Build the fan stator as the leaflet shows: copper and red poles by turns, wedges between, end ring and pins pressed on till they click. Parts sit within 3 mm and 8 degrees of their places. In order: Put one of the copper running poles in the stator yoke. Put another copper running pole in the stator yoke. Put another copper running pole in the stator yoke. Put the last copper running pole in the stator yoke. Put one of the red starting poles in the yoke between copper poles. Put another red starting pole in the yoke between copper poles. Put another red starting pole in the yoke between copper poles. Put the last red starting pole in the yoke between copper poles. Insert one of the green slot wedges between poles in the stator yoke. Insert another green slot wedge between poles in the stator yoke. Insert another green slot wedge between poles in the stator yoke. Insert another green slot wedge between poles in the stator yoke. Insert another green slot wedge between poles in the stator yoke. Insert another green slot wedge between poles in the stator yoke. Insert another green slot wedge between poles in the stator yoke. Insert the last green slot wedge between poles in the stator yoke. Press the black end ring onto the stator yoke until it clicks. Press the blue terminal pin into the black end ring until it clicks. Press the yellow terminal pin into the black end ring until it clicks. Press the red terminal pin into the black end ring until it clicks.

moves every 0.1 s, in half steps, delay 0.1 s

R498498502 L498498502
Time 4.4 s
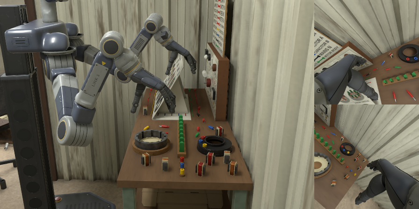C520 R497586482500600500599500515096t515488623i521606624m504606625r487607622l472604602e436601475 L526581585500600500401500484096t515512623i521394624m504394625r487393622l472396602e462587618

R498492502 L498494502
R498480502e500482500 L496480503e500482500
R496464503e498466502 L496464501e500466500
R496452501e500454500 L496452501e500454498
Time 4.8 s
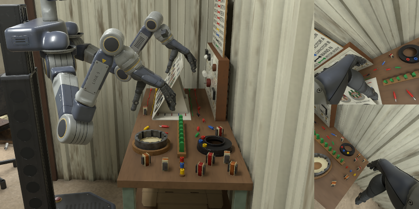C520 R497582482500600500599500515096t515488623i521606624m504606625r487607622l472604602e436597474 L526577585500600500401500484096t515512623i521394624m504394625r487393622l472396602e462583618

R496444501e506450497 L496446503e502450498
R498448502e506454497 L498450502e502452498
R498458502e502460500 L498458502e500458500
R498462502e498462502 L498462500e500462500
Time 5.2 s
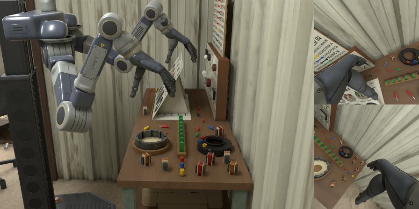C520 R497571482500600500599500515096t515488623i521606624m504606625r487607622l472604602e436587474 L526566585500600500401500484096t515512623i521394624m504394625r487393622l472396602e463573617

R496464503e496464503 L498464502e498462500
R496476503e495474505 L496474503e496472503
hold
hold
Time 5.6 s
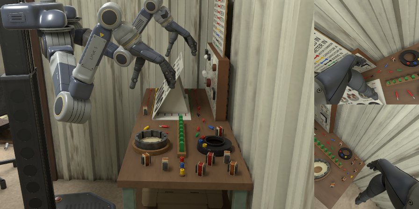C520 R496566482500600500599500515096t515488623i521606624m504606625r487607622l472604602e435582475 L526561585500600500401500484096t515512623i521394624m504394625r487393622l472396602e462567618

hold
hold
hold
B501498498
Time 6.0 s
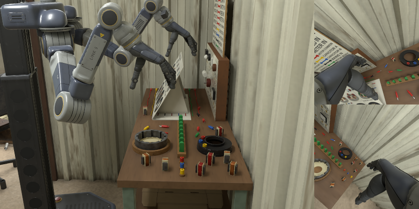C520 R497567482500600500599500515096t515488623i521606624m504606625r487607622l472604602e435582475 L526561585500600500401500484096t515512623i521394624m504394625r487393622l472396602e462567618

B505489490
B510476477
R503502491 B514463465
B517454457
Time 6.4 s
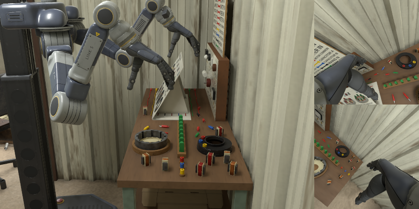C520 R495566472500600499599500511096t515488623i521606624m504606625r487607622l472604602e435582468 L529561574500600499401500489096t515512623i521394624m504394625r487393622l472396602e466567611

L499500488 B519451454
B518454456
B515461463
B511472473
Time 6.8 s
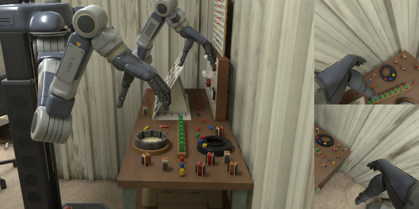C520 R490567433500600501600500496096t515488623i521606624m504606625r487607622l472604602e428582438 L538562528500600501400500504096t515512623i521394624m504394625r487393622l472396602e482567574

B505486486
hold
hold
hold
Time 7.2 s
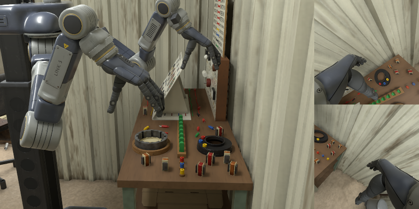C520 R487566428500600500600500494096t515488623i521606624m504606625r487607622l472604602e426582434 L538561523500600500400500506096t515512623i521394624m504394625r487393622l472396602e483568568

hold
hold
hold
hold
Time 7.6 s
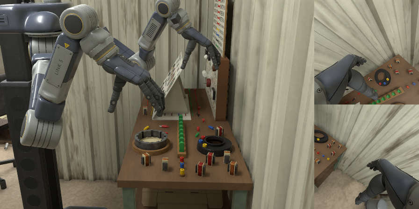C520 R488567428500600501600500494096t515488623i521606624m504606625r487607622l472604602e426582434 L538561522500600500400500506096t515512623i521394624m504394625r487393622l472396602e483567568

hold
hold
hold
E512503
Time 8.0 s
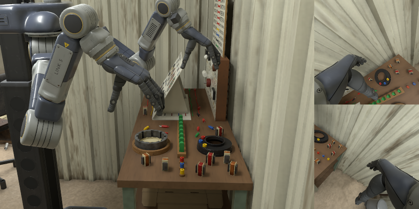C520 R488566429500600500600500494096t515488623i521606624m504606625r487607622l472604602e426582434 L538561523500600500400500506096t515512623i521394624m504394625r487393622l472396602e483567568

E536510
E560517
E568520
E554515
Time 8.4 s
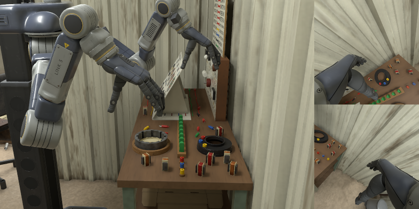C520 R488566428500600500600500494096t515488623i521606624m504606625r487607622l472604602e426582434 L538561523500600500400500506096t515512623i521394624m504394625r487393622l472396602e483567568

hold
hold
hold
hold
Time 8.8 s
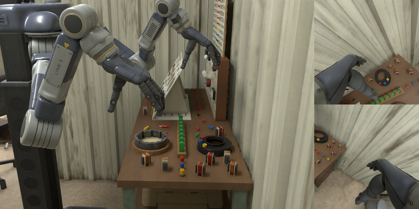C520 R488566428500600500600500494096t515488623i521606624m504606625r487607622l472604602e426582434 L538561523500600500400500506096t515512623i521394624m504394625r487393622l472396602e483567568

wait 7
R498500504 L498500502
R501510514500496500500e490506501 L498512502
R506526532500488500500e474510504 L496530504
R516552563500476500500e454518507 L495560510500502500500
R526576597500464500500e446522509 L489582519500506500500
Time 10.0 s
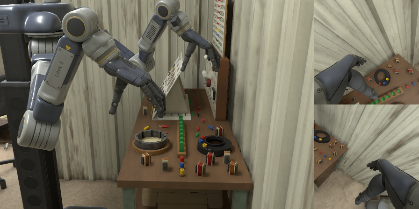C520 R488569431500600500600500498096t515488623i521606624m504606625r487607622l472604602e424583434 L538565523500600500400500506096t515512623i521394624m504394625r487393622l472396602e483570569

R529588619500456500500e471538524 L475578546500514500500
R531590624500454498500e500552540 L458554575500524500500
R531590626500454498500 L447528595500530500500
R529590617500456498500 L442510604500532500500
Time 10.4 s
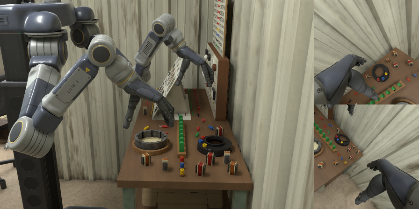C520 R495588454499600500596501528096t515488623i521606624m504606625r487607622l472604602e418590440 L533580532500600500401500517096t515512623i521394624m504394625r487393622l472396602e477586579

R521588589502466498500 L440506606500534500500
R513588555502480500500 L440518606500536502500
R506588526500490500500 L440546606500536502500
R500584508 L440574608500536502500
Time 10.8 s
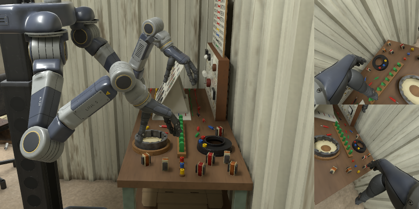C520 R500607474500600500586500551096t515488623i521606624m504606625r487607622l472604602e419602451 L521583554501600500409501541096t515512623i521394624m504394625r487393622l472396602e470599593

R498562502 L440596608502536502500
R496536500 L442604606502534502500
R498516500 L444600599500532502500
L449588587500528500500
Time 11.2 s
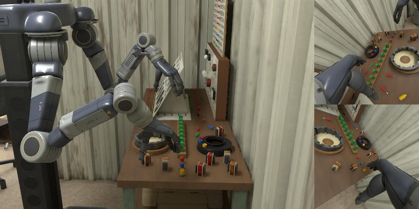C520 R500621475500600500585500553096t515488623i521606624m504606625r487607622l472604602e414608461 L508603577500600500422500563096t515512623i521394624m504394625r487393622l472396602e446613605

L465562560500520500500
L482534533500512500500
L493512514
L496502504
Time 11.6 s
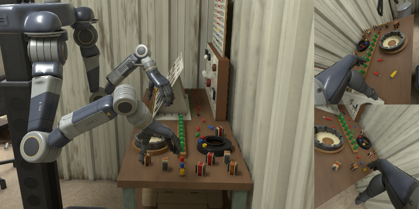C520 R501622475500600500585500552096t515488623i521606624m504606625r487607622l472604602e414608461 L500617591501600499433501574096t515512623i521394624m504394625r487393622l472396602e430617605

hold
hold
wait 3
R496498500
L496498502
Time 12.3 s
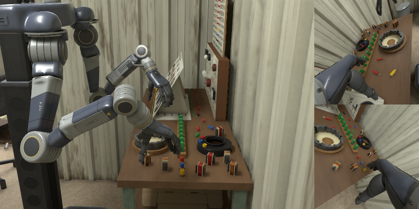C520 R501622475500600500585500552096t515488623i521606624m504606625r487607622l472604602e413608461 L500617591500600500434500575096t515512623i521394624m504394625r487393622l472396602e430617605

hold
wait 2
Rm500499500
Ri498500500m500485500r500492501l500499501
Ri496500500m500453485r500462496l502480507
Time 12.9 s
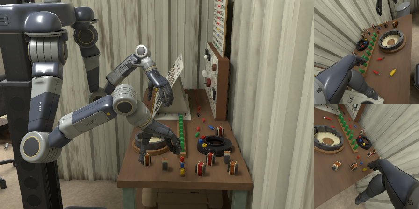C520 R500622475500600500585500552096t515488623i521606624m504605625r487607622l472604602e413608461 L500617591500600500434500575096t515512623i521394624m504394625r487393622l472396602e430617605

Ri495500500m501445465r502437471l505448498
Rm502458453r502447450l507438471
Ri498500500m502483464r502474452l505459452
Rm501495483r501495473l502487464
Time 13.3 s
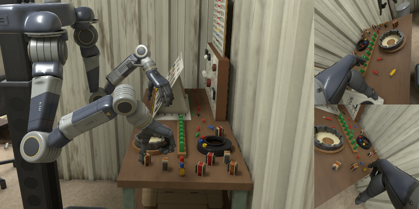C520 R500622475500600500585500552071t515488623i516604624m506545580r489540576l479538578e413608461 L500617591500600500434500575096t515512623i521394624m504394625r487393622l472396602e430617605

Rm501499495l500501485
Rl501500498
R504498502t500508501i500492501m500500499r500501498l501500496
R512498503500496498500t500512501i500489501
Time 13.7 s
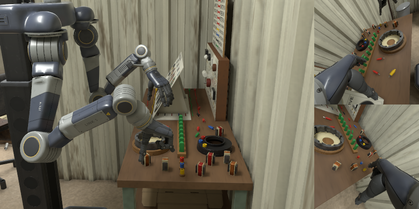C520 R501622475500600500585500552069t515490624i515603624m506544575r490540567l479539562e414608461 L500617591500600500434500575096t515512623i521394624m504394625r487393622l472396602e430617605

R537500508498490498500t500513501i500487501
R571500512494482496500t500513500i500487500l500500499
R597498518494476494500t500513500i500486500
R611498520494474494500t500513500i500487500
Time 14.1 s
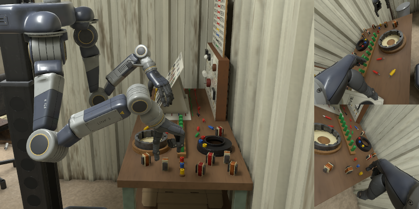C520 R512622476502600497579500561046t515505624i516587625m506544574r490541566l479539560e421604455 L500617591500600500434501575096t515512623i521394624m504394625r487393622l472396602e430617605

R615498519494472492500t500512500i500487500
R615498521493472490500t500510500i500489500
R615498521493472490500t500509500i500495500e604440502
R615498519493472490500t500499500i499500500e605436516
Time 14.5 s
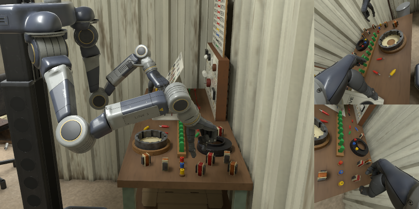C520 R541622481507599493563501578022t515520624i516572625m506544574r490541566l479539560e450589450 L500617591500600500434500575096t515512623i521394624m504394625r487393622l472396602e430617605

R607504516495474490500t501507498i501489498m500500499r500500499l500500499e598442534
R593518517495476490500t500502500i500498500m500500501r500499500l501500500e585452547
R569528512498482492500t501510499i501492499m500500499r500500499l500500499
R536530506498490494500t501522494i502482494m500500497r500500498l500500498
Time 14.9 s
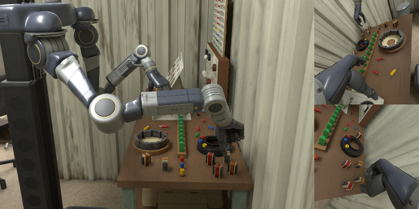C520 R562626484514599492549500587015t516525624i516567625m506543574r490540565l479539559e468578459 L500617591500600500434500575096t515512623i521394624m504394625r487393622l472396602e430617605

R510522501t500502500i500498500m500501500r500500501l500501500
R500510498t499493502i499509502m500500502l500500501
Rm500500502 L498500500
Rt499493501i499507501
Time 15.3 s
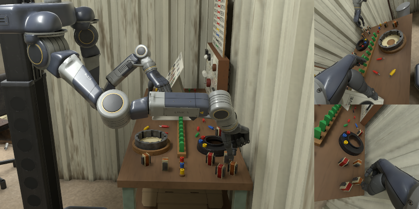C520 R563629484515598491547500588014t515526624i516568625m506544574r490540566l478539559e470578461 L500617591500600500434501575096t515512623i521394624m504394625r487393622l472396602e430617605

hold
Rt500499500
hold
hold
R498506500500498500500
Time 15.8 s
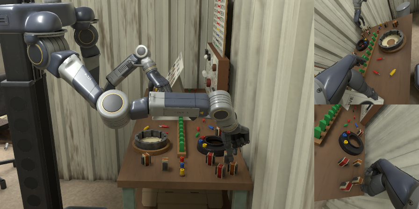C520 R563629484515598491547500588018t515524624i515569625m506544574r490540566l478539560e470579461 L500617591500600500434500575096t515512623i521394624m504394625r487393622l472396602e430617605

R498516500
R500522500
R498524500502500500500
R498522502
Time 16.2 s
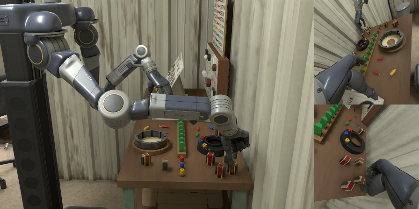C520 R564633484515599492546500589018t515524624i515569625m506544574r490540566l478539560e470579462 L500617591500600500434500575096t515512623i521394624m504394625r487393622l472396602e430617605

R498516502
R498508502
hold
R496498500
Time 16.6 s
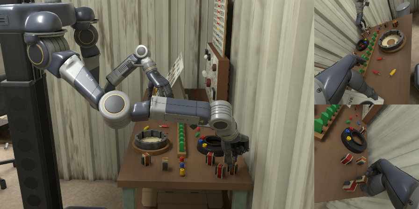C520 R564636484515599492546500589018t515524624i515569625m506544574r490540566l478539560e470580463 L500617591500600500434500575096t515512623i521394624m504394625r487393622l472396602e430617605

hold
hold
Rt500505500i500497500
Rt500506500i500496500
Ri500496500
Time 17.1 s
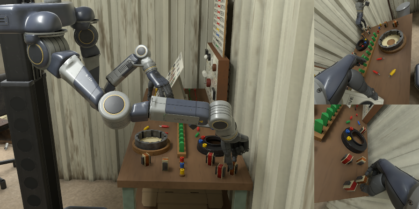C520 R563636484515599492546500589015t515526625i515568625m506544574r490540566l478539560e470580463 L500617591500600500434500575096t515512623i521394624m504394625r487393622l472396602e430617605

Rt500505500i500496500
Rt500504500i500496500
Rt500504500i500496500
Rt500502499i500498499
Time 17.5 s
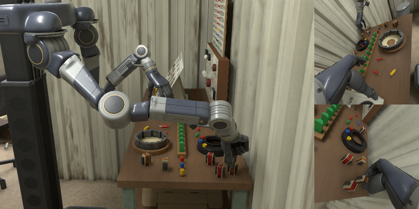C520 R564636484515599492546500589008t515531625i515565626m506544574r490540566l478539560e470580463 L500617591500600500434500575096t515512623i521394624m504394625r487393622l472396602e430617605

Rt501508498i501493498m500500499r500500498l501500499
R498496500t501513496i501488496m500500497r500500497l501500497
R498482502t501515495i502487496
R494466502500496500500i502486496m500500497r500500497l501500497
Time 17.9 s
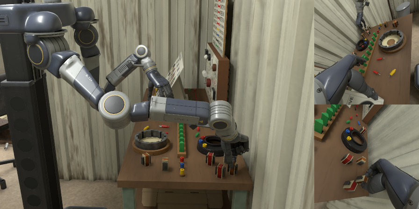C520 R564636484515599492546500589007t515532624i515563625m506544573r490540565l479539558e470580463 L500617591500600500434500575096t515512623i521394624m504394625r487393622l472396602e430617605

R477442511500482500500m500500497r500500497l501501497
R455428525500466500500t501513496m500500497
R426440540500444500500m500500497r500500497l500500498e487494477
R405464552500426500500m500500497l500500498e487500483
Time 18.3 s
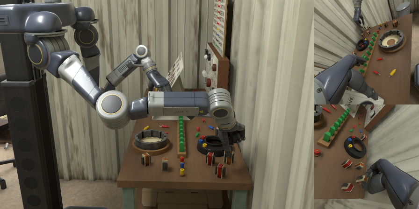C520 R557623488517598495529500596006t515532624i515563625m507544569r490540561l479540554e468579458 L500617591500600500434500575096t515512623i521394624m504394625r487393622l472396602e430617605

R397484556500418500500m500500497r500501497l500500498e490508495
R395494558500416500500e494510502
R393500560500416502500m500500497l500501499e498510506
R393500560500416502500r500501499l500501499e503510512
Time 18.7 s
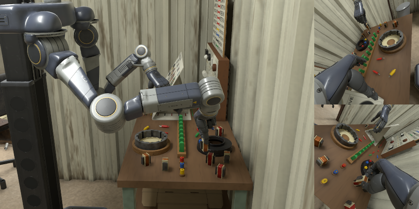C520 R535620500518598505470501595006t515532624i515563625m507544565r490541558l479540552e465581457 L500617591500600500434500575096t515512623i521394624m504394625r487393622l472396602e430617605

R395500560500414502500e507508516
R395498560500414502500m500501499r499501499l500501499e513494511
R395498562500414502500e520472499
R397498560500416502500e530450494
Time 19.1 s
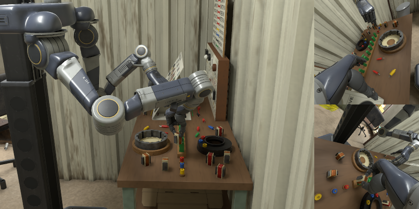C520 R516620512512598513424501565006t515532624i515563625m507544563r490541557l478541551e466582459 L500617591500600500434500575096t515512623i521394624m504394625r487393622l472396602e430617605

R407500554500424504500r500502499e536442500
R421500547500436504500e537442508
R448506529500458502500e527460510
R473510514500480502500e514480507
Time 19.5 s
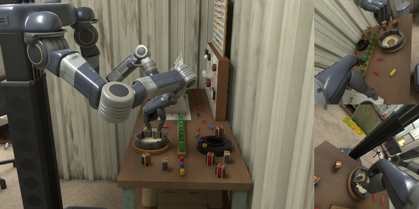C520 R494620524502599517401500511006t515532624i515563625m507545563r490543556l478542551e474569459 L500617591500600500434501575096t515512623i521394624m504394625r487393622l472396602e430617605

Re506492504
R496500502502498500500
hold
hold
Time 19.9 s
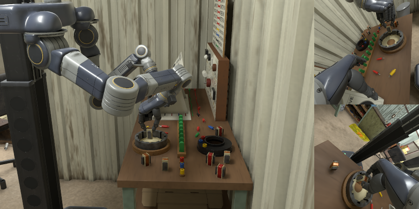C520 R493622525501599517400500506006t515532624i515563625m507545563r490543556l478542551e474568459 L500617591500600500434501575096t515512623i521394624m504394625r487393622l472396602e430617605

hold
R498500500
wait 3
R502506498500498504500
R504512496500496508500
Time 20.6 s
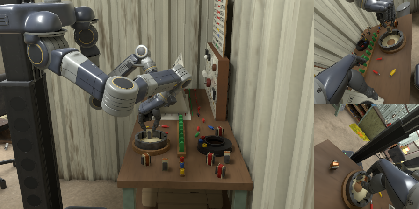C520 R493622525501598517400500506006t515532624i515563625m507545563r490543556l478542551e474568459 L500617591500600500434501575096t515512623i521394624m504394625r487393622l472396602e430617605

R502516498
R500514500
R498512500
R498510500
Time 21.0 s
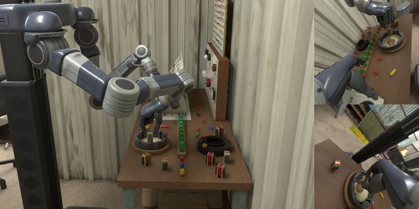C520 R493625525497598518400496504006t515532624i515563625m507545563r490543556l478542551e475570461 L500617591500600500434501575096t515512623i521394624m504394625r487393622l472396602e430617605

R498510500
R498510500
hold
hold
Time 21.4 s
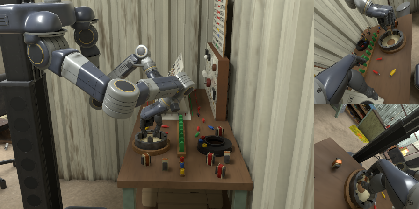C520 R493628525497598518400496504006t515532624i515563625m507545563r490543556l478542551e474571461 L500617591500600500434501575096t515512623i521394624m504394625r487393622l472396602e430617605

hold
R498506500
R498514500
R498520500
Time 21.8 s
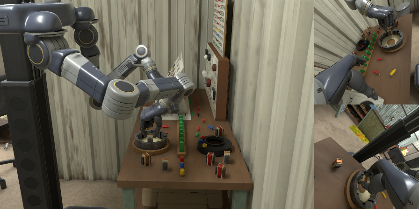C520 R493629525497598518400496504006t515532624i515563625m507545563r490543556l478542551e474571461 L500617591500600500434501575096t515512623i521394624m504394625r487393622l472396602e430617605

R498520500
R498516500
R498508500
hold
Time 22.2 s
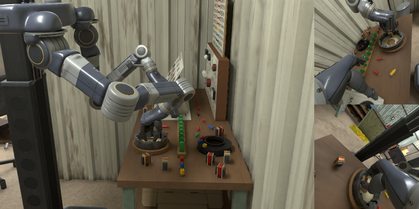C520 R493633525497598518400496504006t515532624i515563625m507545563r490543556l478542551e474573462 L500617591500600500434501575096t515512623i521394624m504394625r487393622l472396602e430617605

R498500498
hold
hold
Rt500510498i502489497
Rt500503499i501496499
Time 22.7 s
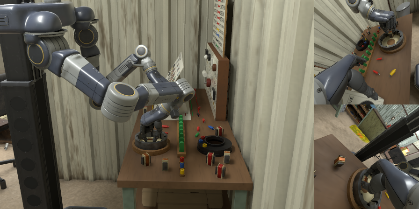C520 R493633525497598518400496504007t515532624i515563625m507545563r490543556l478542551e473573462 L500617591500600500434501575096t515512623i521394624m504394625r487393622l472396602e430617605

Rt500499500i500501500
Rt500498500i499502500
Rt500497500i499503500
Ri500502500
Rt500498500m500500501
